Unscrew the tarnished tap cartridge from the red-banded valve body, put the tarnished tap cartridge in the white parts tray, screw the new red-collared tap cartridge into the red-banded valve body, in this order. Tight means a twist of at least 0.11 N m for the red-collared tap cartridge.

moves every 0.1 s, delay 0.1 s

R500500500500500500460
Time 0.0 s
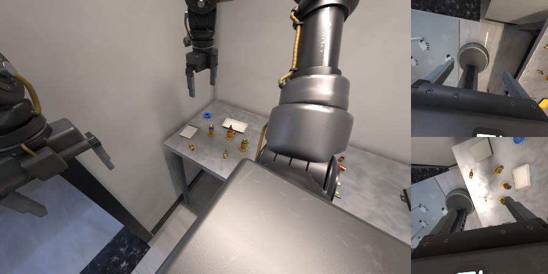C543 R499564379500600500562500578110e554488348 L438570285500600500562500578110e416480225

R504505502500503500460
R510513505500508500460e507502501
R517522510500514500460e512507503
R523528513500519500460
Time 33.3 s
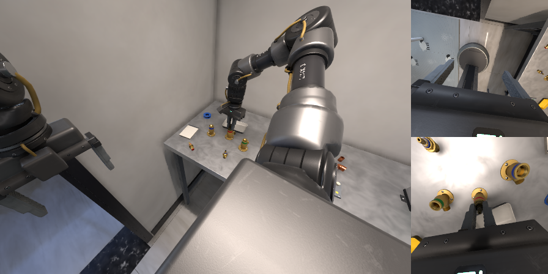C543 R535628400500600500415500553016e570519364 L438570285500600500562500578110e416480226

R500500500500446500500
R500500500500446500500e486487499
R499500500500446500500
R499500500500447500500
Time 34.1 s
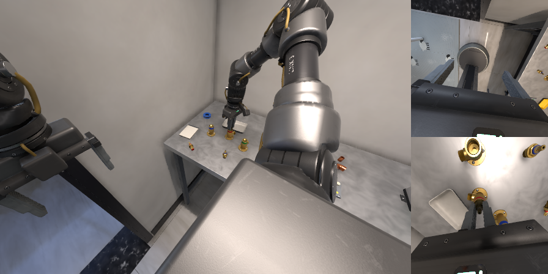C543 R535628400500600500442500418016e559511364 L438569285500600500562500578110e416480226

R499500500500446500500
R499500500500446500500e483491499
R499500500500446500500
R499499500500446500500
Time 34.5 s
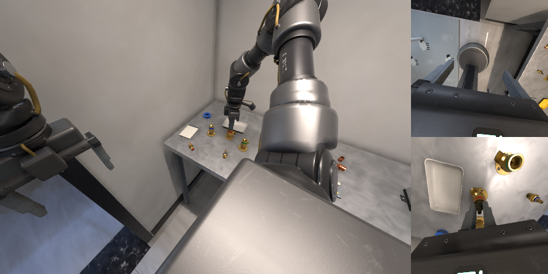C543 R535628400500600500514500401016e552508364 L438570285500600500562500578110e416480225

R499499499500448500500
R499498499500463500500
R499497499
hold
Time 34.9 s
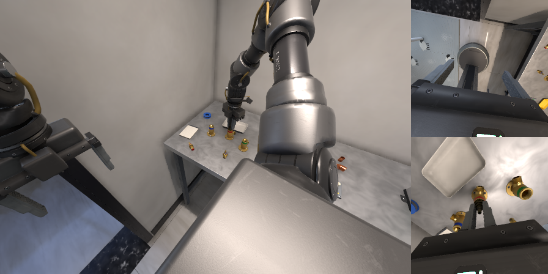C543 R535628399501600500561500421016e548506363 L438570285500600500562500578110e416480225

hold
hold
R499494499
R499489499
R499483499
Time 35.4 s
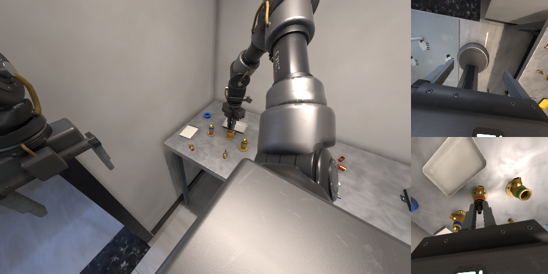C543 R535626399501600500561500421016e548504362 L438570285500600500562500578110e416480225

R499480499500500501500e511490492
R500478500e512490491
R501479504e507490492
R504485514e499496497
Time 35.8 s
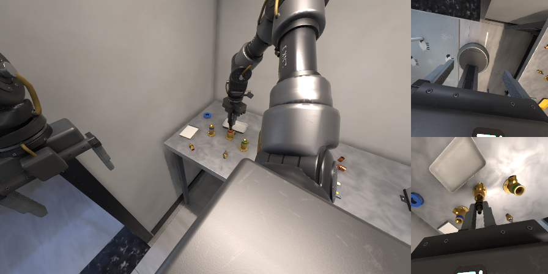C543 R535618400500600500561500421016e552500359 L438570285500600500562500578110e416480226

R505491526e496505504
R507500537
R509507544
R510516544500500500500
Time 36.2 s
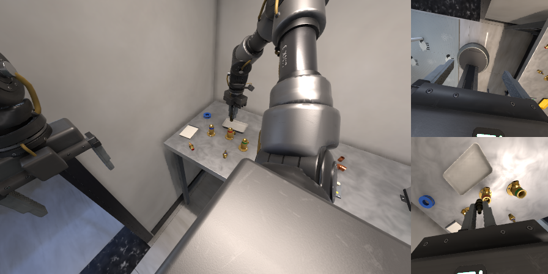C543 R537616411500600500561500421016e549505363 L438570285500600500562500578110e416480226

R509521538
R505526524
R502529510
R500526501
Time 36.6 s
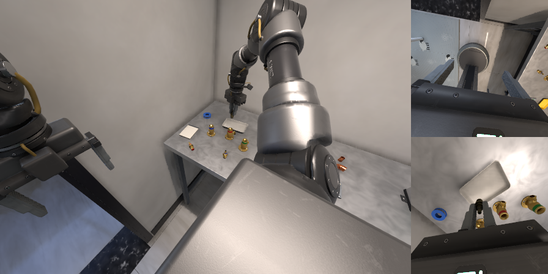C543 R540625424500600499561499421016e547518369 L438570285500600500562500578110e416480225

R499519499
R500510499
hold
R500500500
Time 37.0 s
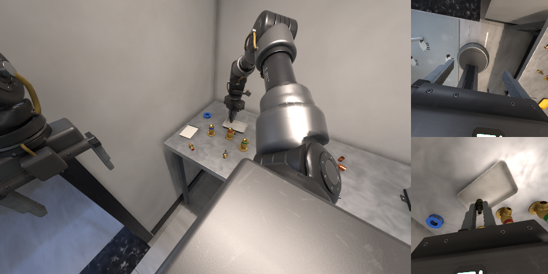C543 R540632424500600500561500421016e546521371 L438570285500600500562500578110e416480225

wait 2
R500503500
R500507500
R500511500
R500513500
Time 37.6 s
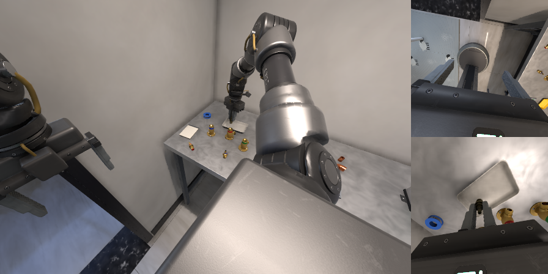C543 R540634424500600500561500421016e546523372 L438570285500600500562500578110e416480225

R500510500
R500506499
hold
hold
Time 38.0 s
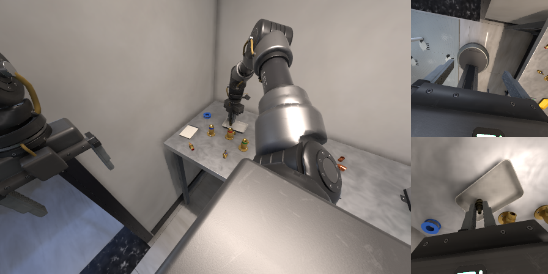C543 R540638424500600500561500421016e546525372 L438570285500600500562500578110e416480225

hold
R501500500500500500520
hold
hold
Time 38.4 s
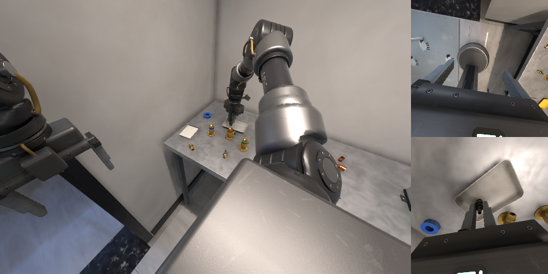C543 R540638424500600500561500421027e546526372 L438570285500600500562500578110e416480225

hold
hold
hold
R499490500
R499480500
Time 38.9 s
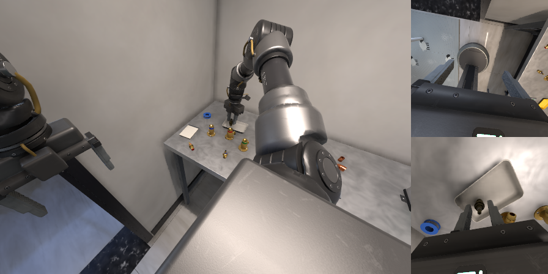C543 R540637424500600500561500421036e546525372 L438570285500600500562500578110e416480225

R497469498500501500500
R493465495500505500500
R480471486499516499500
R468483477497527498500
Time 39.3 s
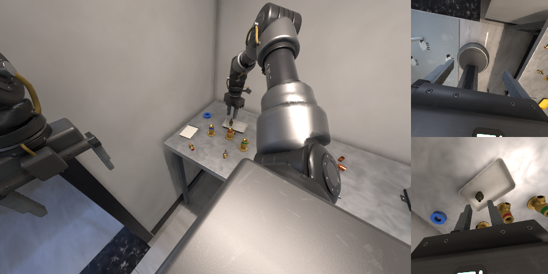C543 R537624422500600500553500415036e546515369 L438569285500600500562500578110e416480226

R459493471497534497500
R457498470497537497500
R456499469497538496500
R457500469497537496500
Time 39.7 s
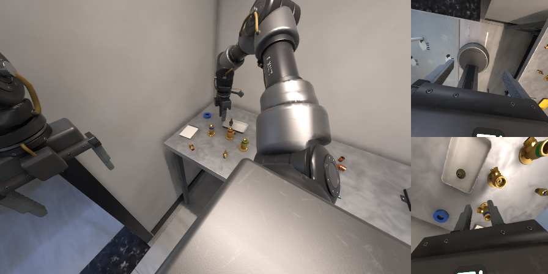C543 R518622409503600494499494400036e541511367 L438570285500600500562500578110e416480225

R456499469498537496500
R456500468498538496500
R457500469499537495500
R457500469499537495500
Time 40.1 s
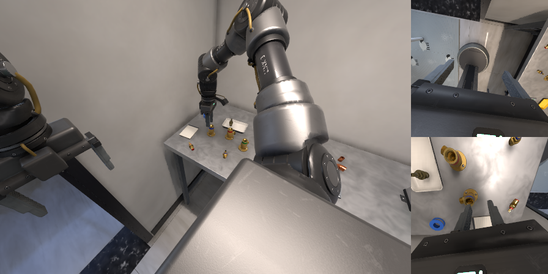C543 R502623398505599491455494411036e533512367 L438570285500600500562500578110e416480225

R456500469499537494500
R457500470499536494500
R463505473499532495500
R472511479499525496500
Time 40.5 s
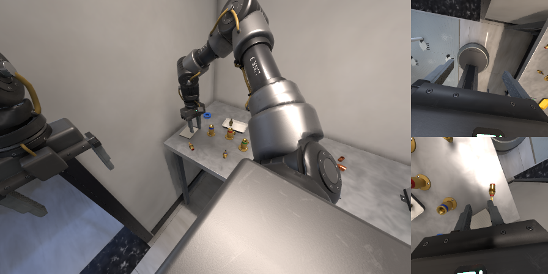C543 R485623386508599486418499443036e523514367 L438570285500600500562500578110e416480226

R484516488499515498500
R494517496
R499511500500501500500
R500504500
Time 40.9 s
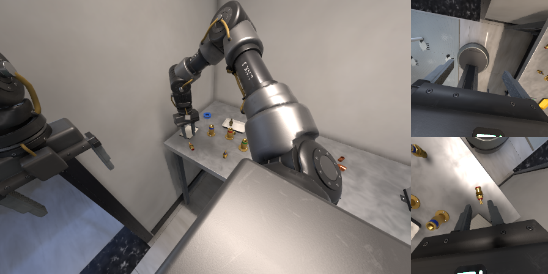C543 R481629383508598484411500455036e519519368 L438570285500600500562500578110e416480225

hold
hold
hold
R501506500500500500493
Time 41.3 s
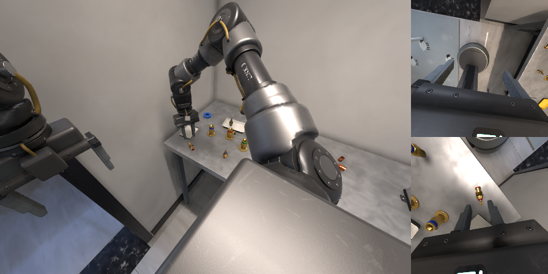C543 R481629383508599485411500454036e518519369 L438570285500600500562500578110e416480226

R501514499
R500522498500500501500
R499526498
R500527499
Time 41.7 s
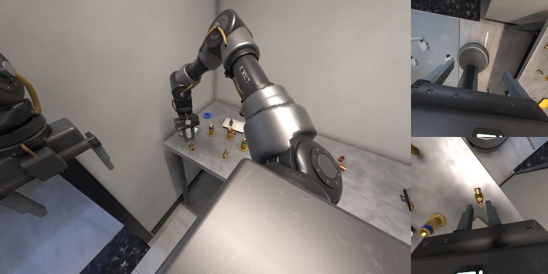C543 R481637382507599485411500454029e517524370 L438570285500600500562500578110e416480225

R500522499
R500515500
R500509500
hold
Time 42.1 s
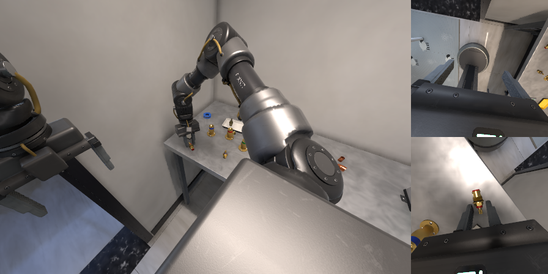C543 R481644382507599485411500454029e515529371 L438570285500600500562500578110e416480225

hold
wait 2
R500500500500501500471
hold
hold
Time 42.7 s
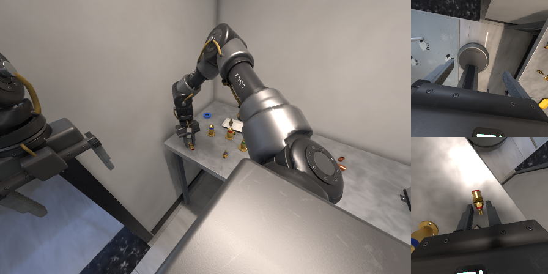C543 R481644382507599485411499455029e515529372 L438570285500600500562500578110e416480225

hold
hold
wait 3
R500492500
R500484500e507491499
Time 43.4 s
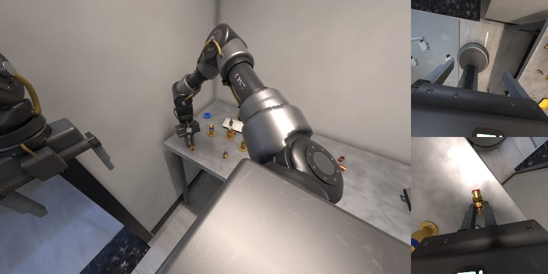C543 R481644382507599485411500455018e516529371 L438570285500600500562500578110e416480225

R500473499
R501465499500499500500
R503458501500496504500
R508456504499493508500
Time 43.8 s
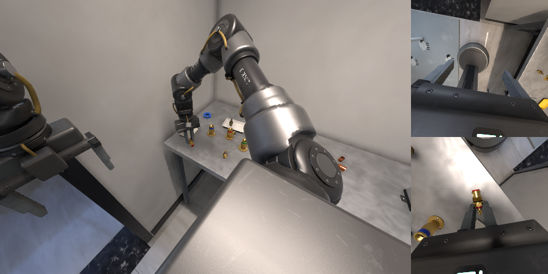C543 R481633382506599485411499454018e521520370 L438570285500600500562500578110e416480225

R516469506499488515500
R523484509499483521500
R527493511501481524500
R527494511502481525500
